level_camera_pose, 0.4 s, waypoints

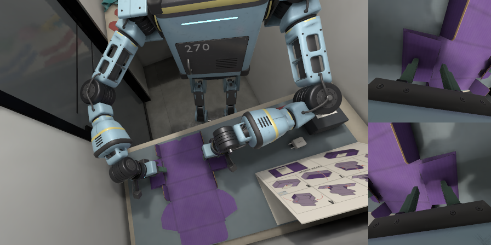R -261 754 90, 28 96 7, -93 28 -23, 51. L -27 754 152, -27 96 -6, -93 -28 -24, 52. Base. Camera 798, -18 91 38, 98 19 0
R435688273528596507407528477051 L493689288473596494407472476052 B500500500

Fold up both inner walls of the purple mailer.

R428682271520598505405520477057 L500682289480598495405479476057
